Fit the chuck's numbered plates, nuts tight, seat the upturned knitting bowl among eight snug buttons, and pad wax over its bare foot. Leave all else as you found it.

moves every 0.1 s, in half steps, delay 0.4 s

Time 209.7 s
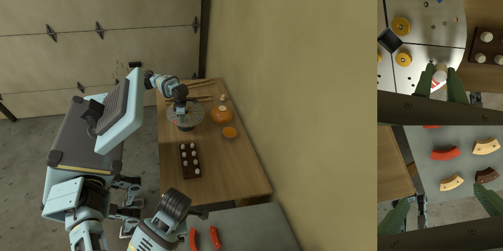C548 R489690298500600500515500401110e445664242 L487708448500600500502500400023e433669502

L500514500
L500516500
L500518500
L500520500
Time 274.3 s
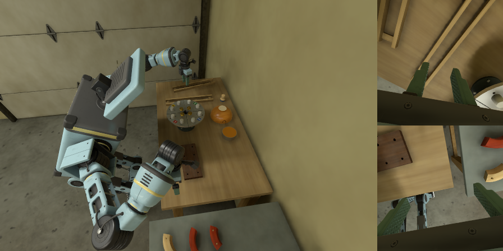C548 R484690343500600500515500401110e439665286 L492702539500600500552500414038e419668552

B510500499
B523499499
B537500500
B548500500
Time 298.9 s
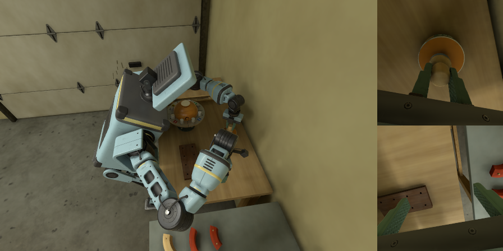C548 R533690355500600500515500401110e488665299 L564725447500600500587500451028e508670501

L500500500
hold
hold
hold
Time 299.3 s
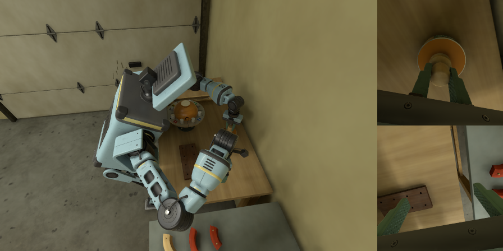C548 R532690355500600500515500401110e488665299 L564727447500600500587500451028e508671501

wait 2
L496478501
L489456504
L468442509
L447438516
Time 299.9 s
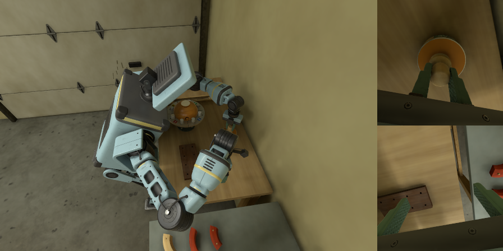C548 R533690355500600500515500401110e488665299 L564727447500600500587500451028e508671501

Re500500500 L436434523e483460560
L432434524e479458559
L428434523e477462555
L428434523e476464549
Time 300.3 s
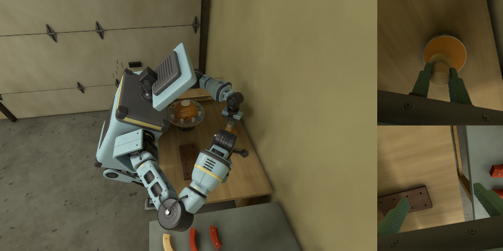C548 R533690355500600500515500401110e488665299 L561719448501600500587499451028e508667505

L428434523e475464545
L428434523e473466542
L425438525e471468542
L423440525e470468540
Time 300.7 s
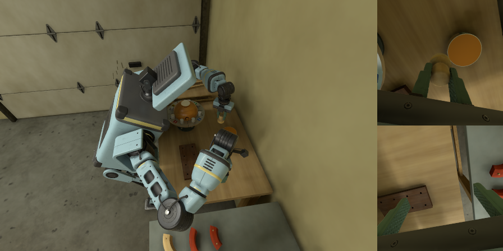C548 R533690355500600500515500401110e488664299 L546705453501600500587499451028e503659518

L421444526e470470536
L417450528e466470539
L413466527
L409482529
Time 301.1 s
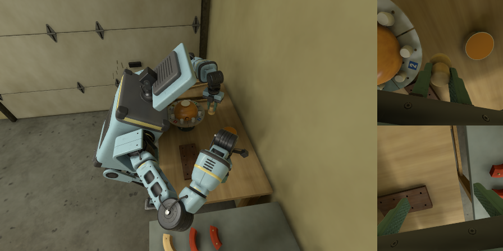C548 R533690355500600500515500401110e488665299 L530691459501600500588499452028e497651528

L408492531
L415498530e463492541
L434504522
L453508513
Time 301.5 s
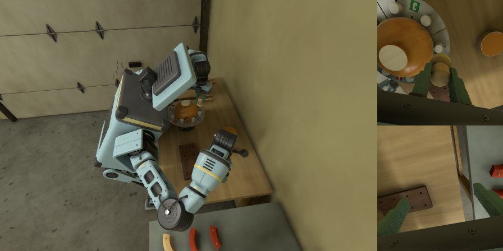C548 R533690355500600500515500401110e488665299 L513681464501600500588499452028e490645536

L475506506
hold
L500500500
hold
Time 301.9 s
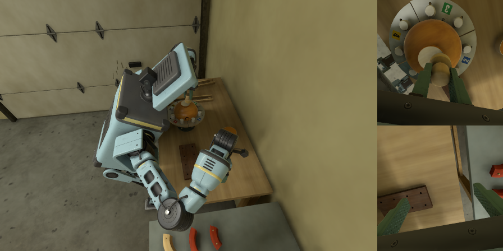C548 R532690355500600500515500401110e488665299 L495681471500600500588500452028e483644545

L500502500
L499508496
L497514491
L497518491
L497516491
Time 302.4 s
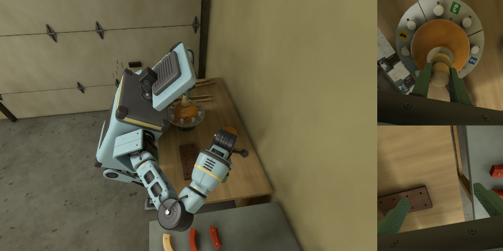C548 R533690355500600500515500401110e488665299 L492682471500600500588500452028e482644546

L496514489
L496510489
L509510493
L522510499
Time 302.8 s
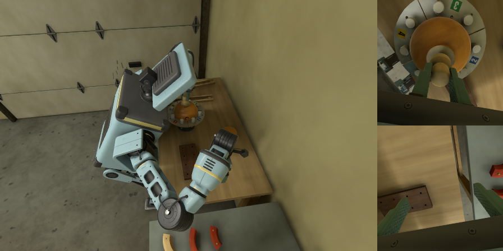C548 R533690355500600500515500401110e488665299 L492684470500600500588500452028e483645546

L527510510
L521510523
L506510529e482508526
L491510531
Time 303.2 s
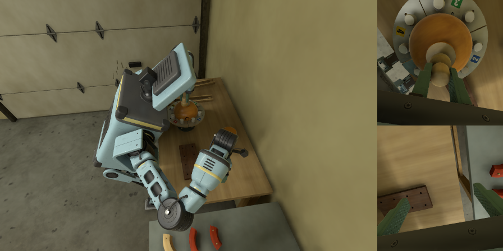C548 R532690355500600500515500401110e488665299 L492685468500600500587501452028e484645544

L479510521
L472510508
L473510492
L479510479
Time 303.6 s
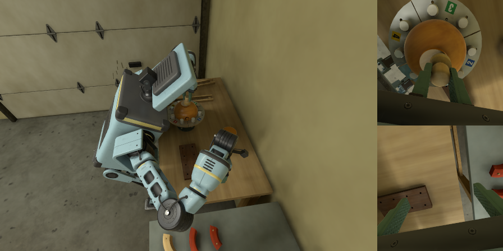C548 R533690355500600500515500401110e488665299 L495685472500600500588500452028e483647547

L494510471
L508510471
L523510483
L529510496
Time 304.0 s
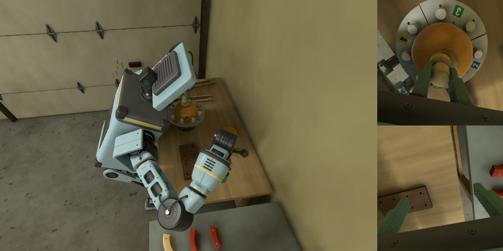C548 R533690355500600500515500401110e488665299 L491685473500600500588500452028e481646549

L526510512
L521510523
L508510529e482508526
L492510529
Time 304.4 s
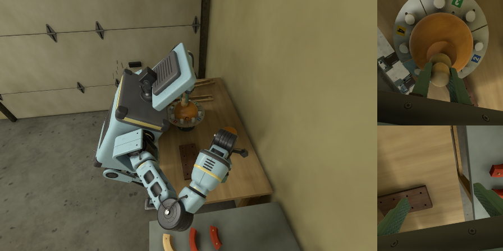C548 R532690355500600500515500401110e488665299 L491685468499600500588501452028e484645544

L479510521
L470510510
L473510492
L479510479
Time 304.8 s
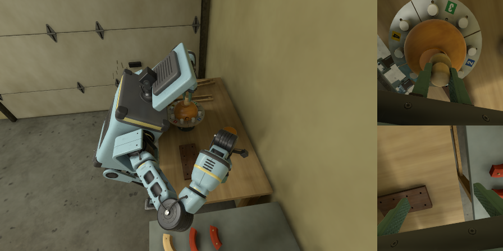C548 R532690355500600500515500401110e488664299 L495685471500600500588500452028e483647547

L494510471
L508508473
L514496490
L517482511
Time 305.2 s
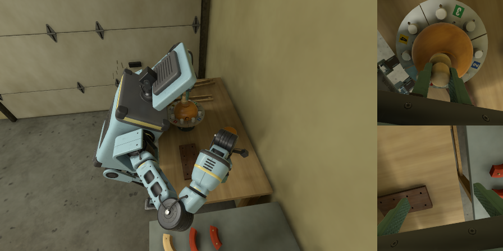C548 R533690355500600500515500401110e488664299 L490685473500600500588500452028e481646549

L528474531
L538476542e478504527
L548484546
L550490544
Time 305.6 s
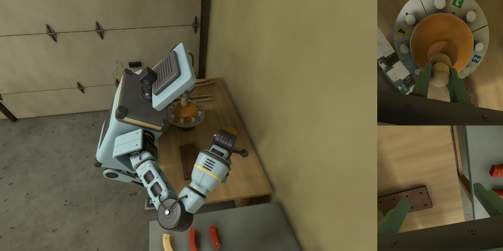C548 R533690355500600500515500401110e488664299 L491685469499600500588501452028e484645545

L543496537
L530498527
L516498515
hold
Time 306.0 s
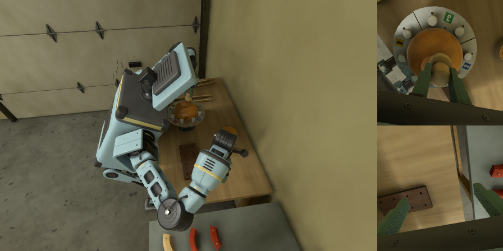C548 R532690355500600500515500401110e488665299 L499680477499600500587500452028e480646549

hold
hold
L514506512
L532514527e488504512
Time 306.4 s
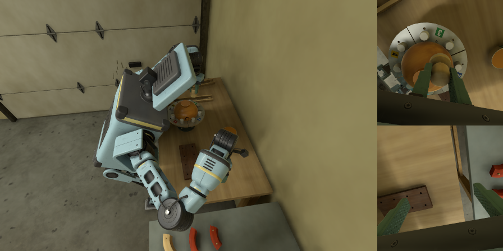C548 R533690355500600500515500401110e488665299 L506679483500600500587500451028e479649552

L550526542e481502517
L559536551e487516518
L562548556e493532519
L563556554e498536516
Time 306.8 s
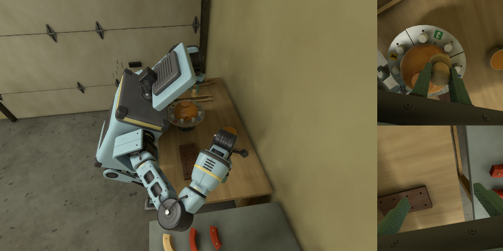C548 R532690355500600500515500401110e488665299 L508680485499600500587500451028e479650552

L563558554e500536512
L563556554e503530507
L563556554
L563554554
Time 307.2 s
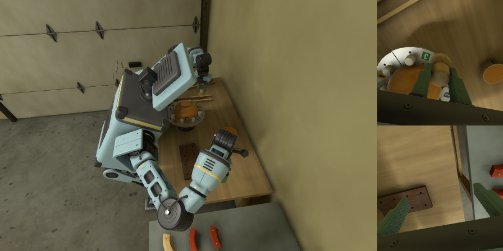C548 R533690355500600500515500401110e488665299 L521689496499600500587500452028e476653556

L563556554
L563556554
L563558552
L563556552
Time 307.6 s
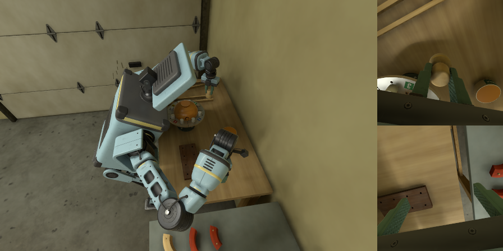C548 R533690355500600500515500401110e488665299 L534701507499600499587500451028e477660558

L563556552e521518483
L563556552e526520478
L557556549e530530474
L550558542
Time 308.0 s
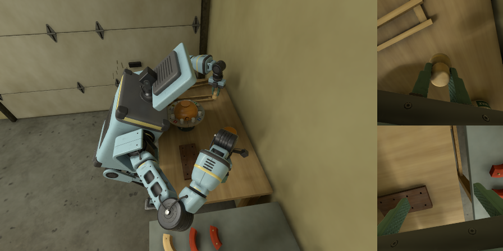C548 R533690355500600500515500401110e488665299 L548714519499600499587500451028e480667556

L536552528
L520542513
L509524505
L504508501500500500500
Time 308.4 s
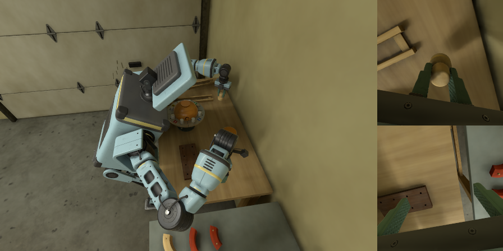C548 R533690355500600500515500401110e488665299 L561727530499600500587500451028e485673552

L500500498
hold
hold
L500504500
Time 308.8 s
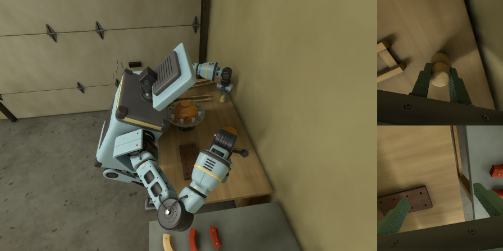C548 R533690355500600500515500401110e488665299 L565734534500600500587500451028e488677549

L500508500
L500512500
L500512498
L500512498
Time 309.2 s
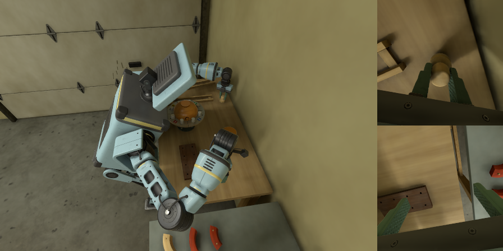C548 R533690355500600500515500401110e488665299 L565734533500600500587500451028e489677548

L500500500
hold
hold
hold
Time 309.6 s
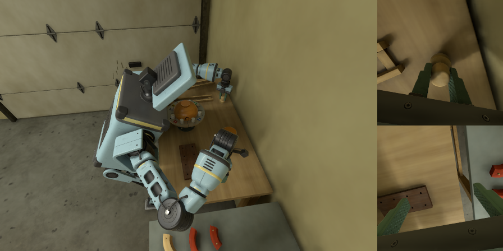C548 R532690355500600500515500401110e488665299 L565736533500600500587500451028e489678548

hold
hold
L500500500500500500521
hold
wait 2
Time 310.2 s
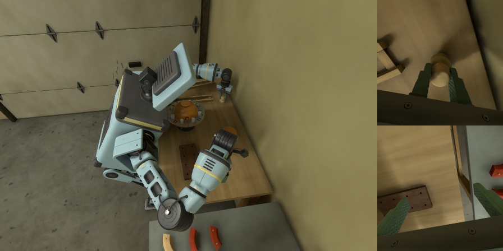C548 R533690355500600500515500401110e488665299 L565736533500600500587500451028e489678548

hold
hold
L500476500
L500448500
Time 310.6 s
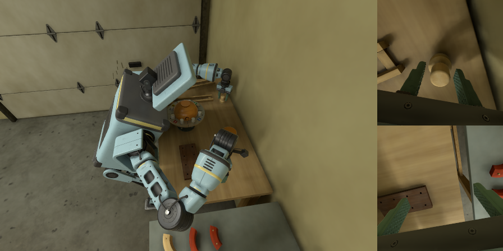C548 R533690355500600500515500401110e488665299 L565736533500600500587500451049e488678548

L500424498
L500416498
L500422500
L500444500
L500470500
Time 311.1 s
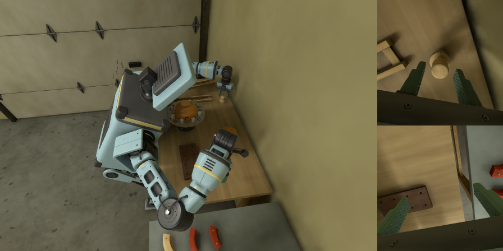C548 R533690355500600500515500401110e488665299 L565729533500600500587500451049e488676549

L500490500
hold
hold
hold
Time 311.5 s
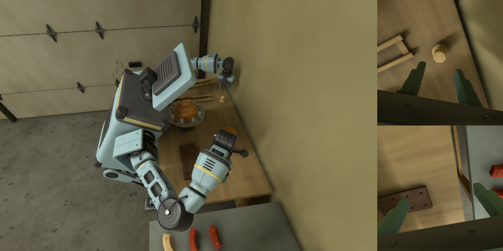C548 R533690355500600500515500401110e488665299 L565714533500600500587500451049e489670548

hold
hold
hold
hold
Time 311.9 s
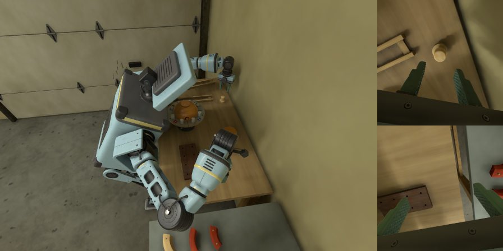C548 R533690355500600500515500401110e488665299 L565714533500600500587500451049e489669547

hold
hold
hold
hold
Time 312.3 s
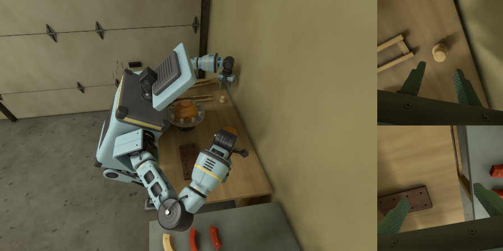C548 R533690355500600500515500401110e488665299 L565714533500600500587500451049e489669547

done
